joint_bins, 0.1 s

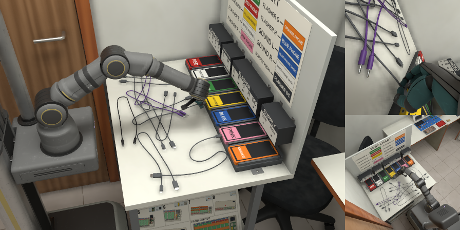R joints -3 52 -6 72 59 57 -133, 609 109 825, 32 7 -94, -3 100 6, 0, tips 15 32 90, 16 47 92, 6 37 62. Torso joints 485. Base. Camera 253 -997 1760, 16 74 -65, 97 -22 -1

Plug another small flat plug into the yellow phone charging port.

129 129 129 126 129 129 127 2 128 128 128 128 128 128 128 128 128 128 128 128 128
